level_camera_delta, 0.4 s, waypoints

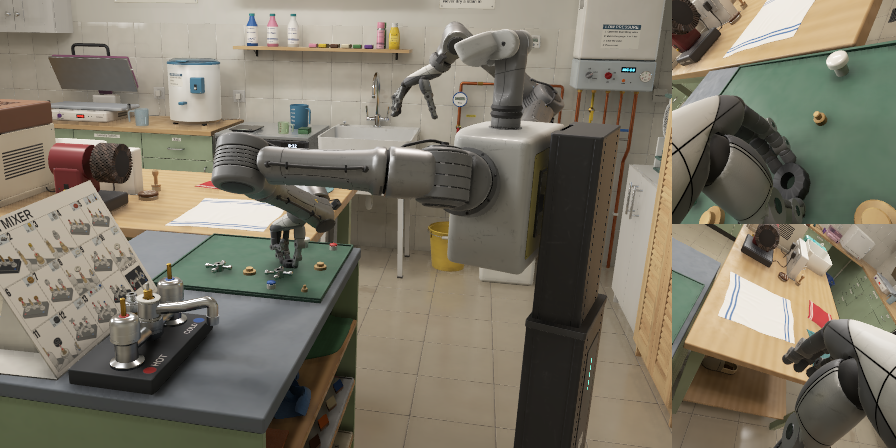R 232 227 1920, 0 100 0, -86 0 52, 104, tips 9 -10 133, 25 112 135, 7 113 135, -11 113 131. L -112 579 1622, 0 100 0, 63 0 -78, 33, tips 14 -24 134, 25 -74 135, 7 -73 136, -11 -44 71. Base. Camera 1464, 0 28 96, 100 -2 0

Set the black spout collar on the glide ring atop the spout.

R500500500500500500500 L500500500500500500495t500494499i500502500m500505499r500500500 B500500500
